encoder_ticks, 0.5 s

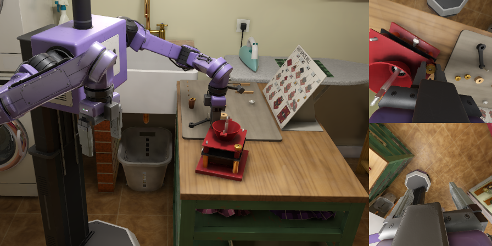R joints 147 97 61 122 -11 -157 110, 352 -413 309, 0 0 -100, -21 -98 0, 94. L joints 61 34 118 99 -65 -130 -51, 503 128 125, 0 0 -100, -43 90 0, 24. Torso joints 824. Base. Camera 822 -1182 851, -28 83 -48, 94 34 4
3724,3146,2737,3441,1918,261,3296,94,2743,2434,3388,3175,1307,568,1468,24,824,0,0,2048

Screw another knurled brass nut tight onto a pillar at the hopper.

3724,3148,2736,3440,1915,262,3294,94,2712,2418,3425,3173,1305,526,713,18,824,0,0,2048
